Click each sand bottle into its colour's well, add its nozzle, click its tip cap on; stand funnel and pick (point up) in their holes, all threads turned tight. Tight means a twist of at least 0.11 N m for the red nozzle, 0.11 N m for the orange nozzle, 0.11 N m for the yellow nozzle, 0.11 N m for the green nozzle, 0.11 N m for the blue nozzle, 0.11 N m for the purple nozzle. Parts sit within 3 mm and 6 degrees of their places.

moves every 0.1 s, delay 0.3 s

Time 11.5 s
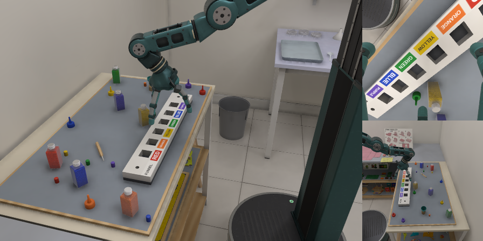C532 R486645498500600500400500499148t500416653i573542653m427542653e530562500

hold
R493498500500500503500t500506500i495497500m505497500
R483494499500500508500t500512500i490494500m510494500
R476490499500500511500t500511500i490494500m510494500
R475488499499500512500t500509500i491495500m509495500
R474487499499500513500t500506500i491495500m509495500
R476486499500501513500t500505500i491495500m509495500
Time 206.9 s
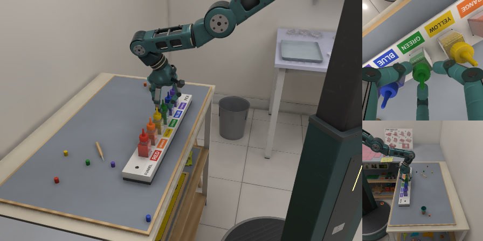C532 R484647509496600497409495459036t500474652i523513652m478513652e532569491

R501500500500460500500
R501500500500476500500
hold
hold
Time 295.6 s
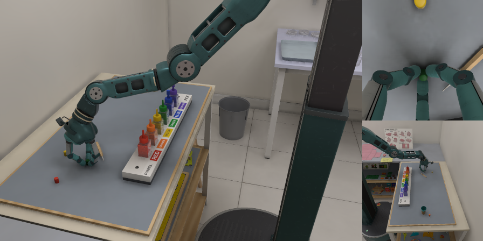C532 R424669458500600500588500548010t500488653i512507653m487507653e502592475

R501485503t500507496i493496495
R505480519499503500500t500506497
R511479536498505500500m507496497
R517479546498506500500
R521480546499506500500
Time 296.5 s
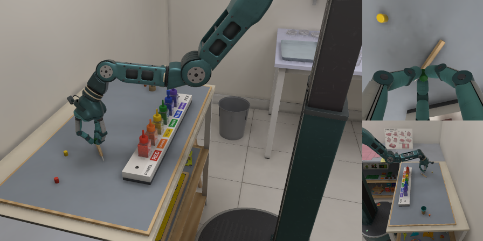C532 R433655479499600497592502539008t500489652i511507652m488507652e516603485

R537480533501505500500
R539480530501505500500
R542480526501505499500
R543480523501505499500
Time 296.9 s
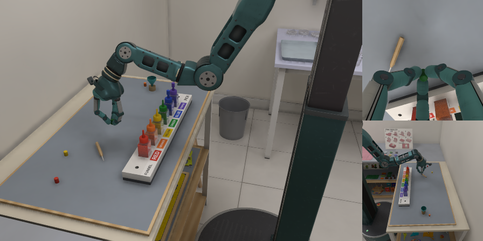C532 R445648492498600496594503533008t500489652i511507652m488507652e527608489

R545481520502505499500
R546481518502504499500
R547482514502504499500
R545485511502504499500
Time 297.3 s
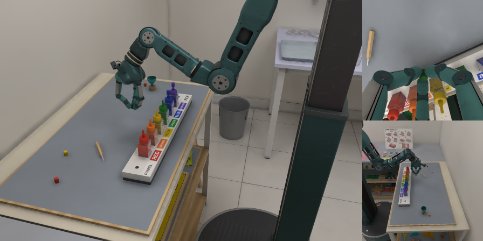C532 R465638504498600498597503525008t500489652i511507652m488507652e538612490

R531496506502503499500
R515506503501502499500
R504507501
R500503500500500499500
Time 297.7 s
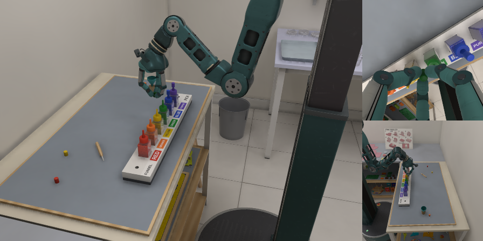C532 R481632509498600501598502520008t500489652i511507652m488507652e549614488

R500501500
hold
R500501500
R499504500
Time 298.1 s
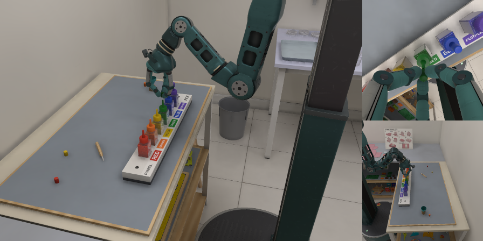C532 R484635509499600501598501519008t500489652i511507652m488507652e550614488

R499509501500500499500
R500511500
R500510500
R500507500
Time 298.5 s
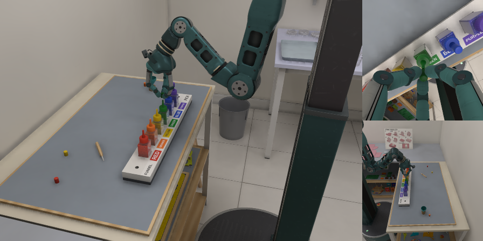C532 R484636509499600501598501519008t500489652i511507652m488507652e551615487

Rt500505498i493497497m508496496
hold
hold
R499505500t500511494i485492491m516491490
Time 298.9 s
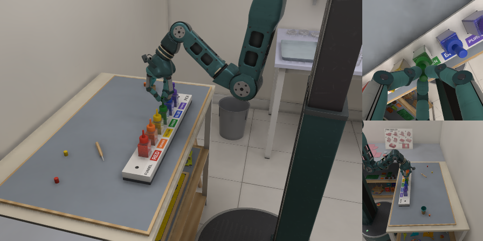C532 R484639509500600501598500519008t500489652i511507652m488507652e552615487

R499510500t500519488i475487482m525486481
R499512500t500523485i470484476m530483476
R500512500i470484476
R500513501t500520487i470484476
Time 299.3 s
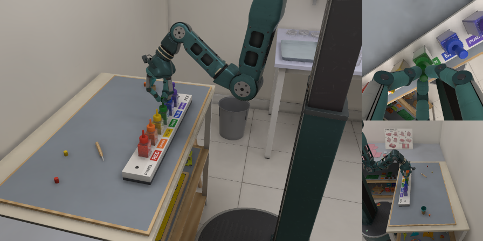C532 R483641509500600501598500519007t500490651i511506651m489507651e553615486

R501514501t500519487i471483477m529483478
Rt500518488
hold
R504506502
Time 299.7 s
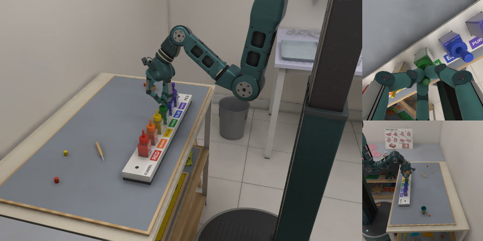C532 R482642509499600501598501519003t500496648i510506650m489507650e553615486

R504501501
R504499501
R503497501
hold
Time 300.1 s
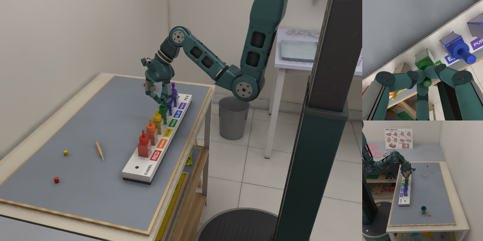C532 R482642509499600501598501519002t500496648i510506650m489507651e553615486

hold
hold
Rt500509495i484491490m516491490
R504499501t500501500i499500500m501500500
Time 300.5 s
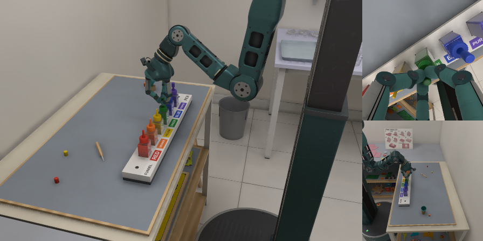C532 R482642509500600501598500519003t500496648i510506651m488507651e553615486

Rt500499500i501500500m499500500
R503498501t500499499i501501499m499501499
R501491501t500499498i501501499m499501499
R496484500t500499499i502501500m498501500
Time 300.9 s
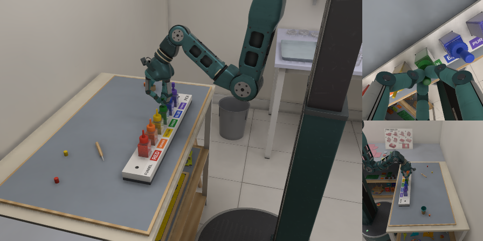C532 R482642509499600501598500519006t500495649i512507652m487507652e553615486

R474489496500497501500t500490500i507504500m494504500
R451500491499495502500t500487503i506503501
R439507485498494502500t500489503m496502501
R437508480498494503500t500494503i502501501
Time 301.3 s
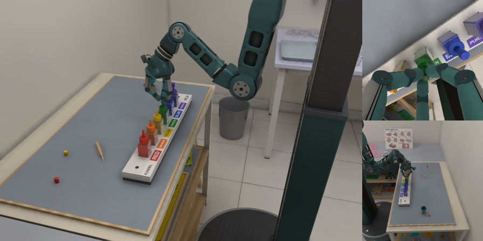C532 R481637509499600501598500519011t500492648i514508651m485509652e548614488

R439506475498494503500
R442504470498494503500t500498501
R444503466498494503500
R446503462499494503500
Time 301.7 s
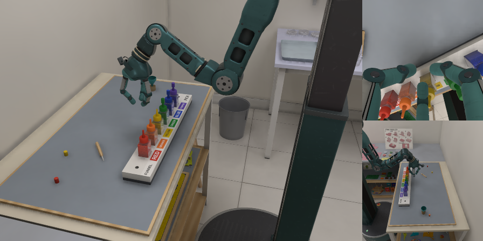C532 R454640501497600499596503529028t500478652i519511652m480512653e531610491

R449501458499494503500
R452499455499493504500
R457498451498493504500
R461497447498494503500
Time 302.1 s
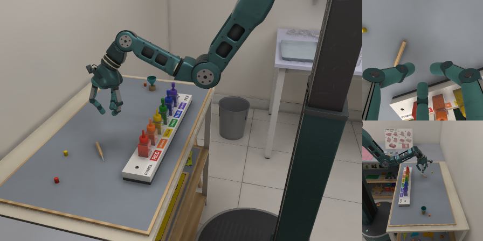C532 R434641488495600497593506536028t500478653i519511652m480512653e515602487

R465495444499494503500
R469494442499494503500
R474493440499493503500
R480492442499494503500
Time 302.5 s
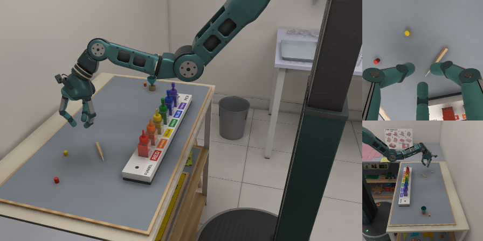C532 R417640467492600494589510544028t500478653i519511652m480512653e501592479

R487493453499495502500
R493495468500497501500
R497497485500498501500
R499498496
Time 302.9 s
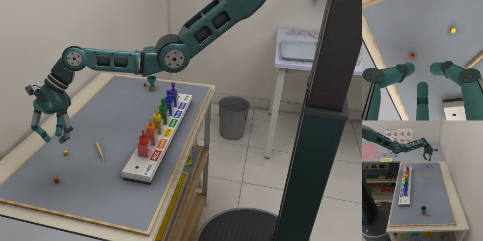C532 R407638444489599493585513552028t500478653i519511652m480512653e492580469

hold
hold
R500501500
R500505499e500505500
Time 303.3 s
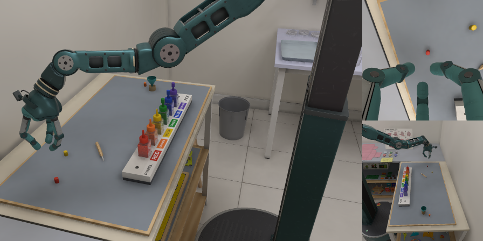C532 R406636438489599493583514554028t500478653i519511652m480512653e491578467

R500511500e500513500
R500519500e500520500
R500525501e500522500
R500527500e500521500
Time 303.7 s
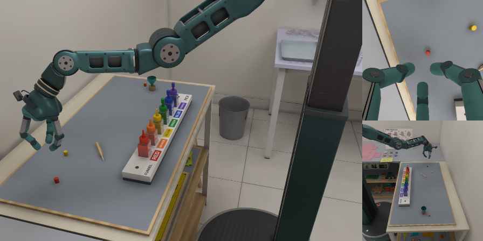C532 R406638438488599492583514554028t500478653i519511652m480512653e491580467

R500524500e500521500
R500521500e500521500
R500520500e500521500
R500521500e500521500
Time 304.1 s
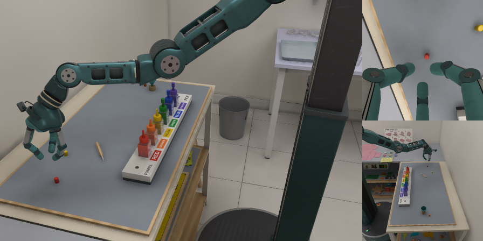C532 R406648438489599492583514554028t500478653i519511652m480512653e491589467

R500521500e500521500
R500520500e500521500
R500514500e501522500
R500506500
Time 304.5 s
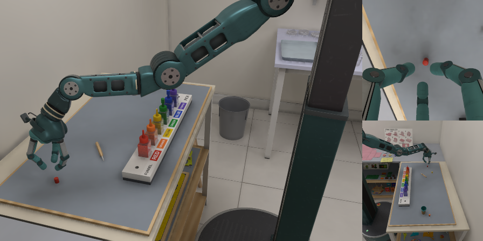C532 R406657438488599492583514554028t500478653i519511652m480512653e491597467

hold
R500499500
hold
hold
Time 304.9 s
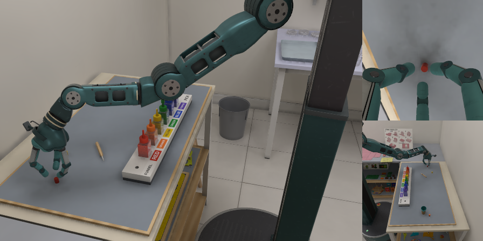C532 R406662438489599492583514554028t500478653i519511652m480512653e491603467

R500511499t500501500
R501519499t500504498i496498498m505497498
R501519499t500502500i499499500m502499500
R500512500t500503499i497498499m503498499
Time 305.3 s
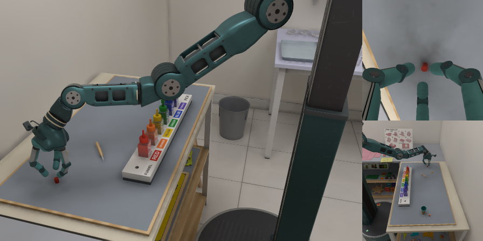C532 R406662438488599492583514554028t500478653i519511652m480512653e491602466

R500506500t500505499i494497498m506497498
R500502500t500499501i501500501m500500501
Rm498501501
hold
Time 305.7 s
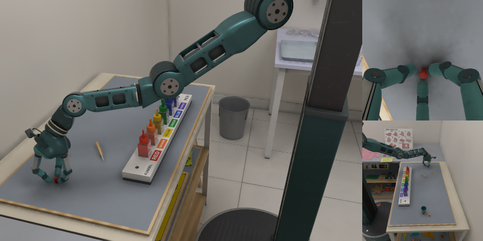C532 R406668437489599493583514554022t500481652i517510651m483510652e490601466

Rt500503500i499499500m502499500
R500501500t500506500i496498500m504498500
hold
Rt500505500i496498500m504498500
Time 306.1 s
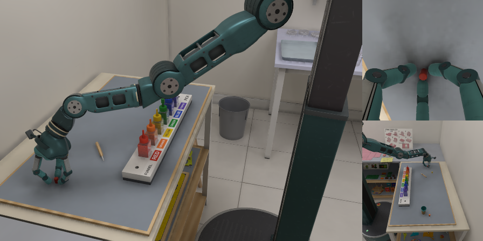C532 R406669437488599492583514554024t500480653i517510652m483510652e490601466

Rt500506500i496498500m504498500
Rt500506500i496498500m504498500
Rt500501500i499500500m501500500
Rt500504497i495497497m505497497
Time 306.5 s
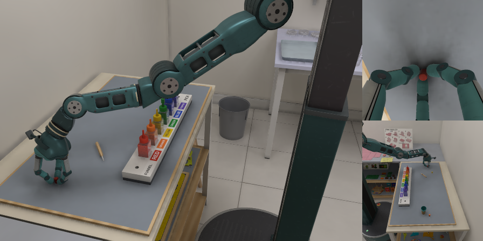C532 R406669437489599492583514554012t500487653i513508652m487507652e490601466

R500499500t500507495i491495494m509495494
R500492500m509495495
R501483501499500500500t500506497i492496496
R507475504497499500500
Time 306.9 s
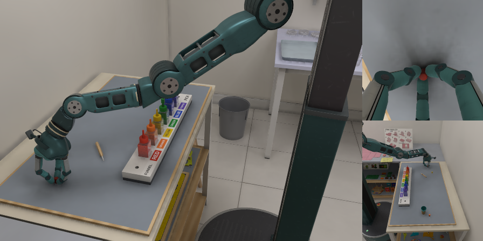C532 R406669437489599492583514554009t500489652i512507652m489507652e490601466

R515470509496498500500
R525468513495497500500
R532468515495497500500
R539469516496496499500
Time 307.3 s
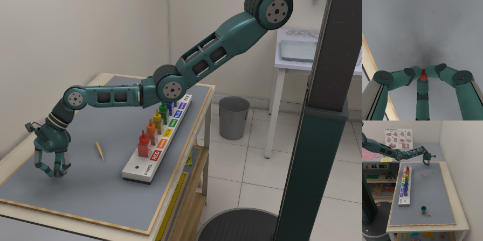C532 R409659439488599489582516554008t500489652i512507652m489506652e494608469

R543469517498496499500
R547472517499495500500
R549476518500495500500
R551479518501496500500
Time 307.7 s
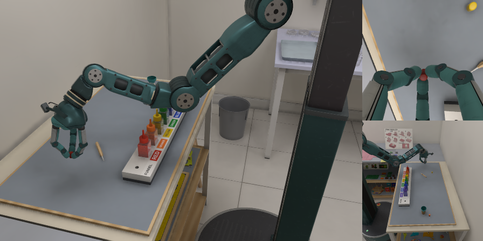C532 R424646445488598483579519558008t500489652i512507652m489506652e504619474

R552481518502496500500
R554484518503496500500
R554486518503496500500
R554489517504497501500
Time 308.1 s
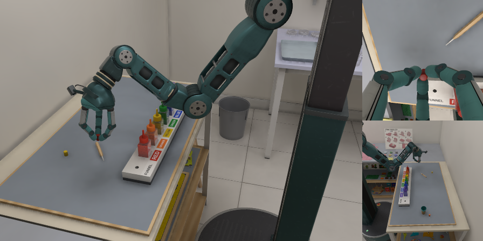C532 R444637452487598483576520562008t500489652i512507652m489506652e515627478

R551492516504498501500
R536501511503498500500
R518509506502499499500
R505509502
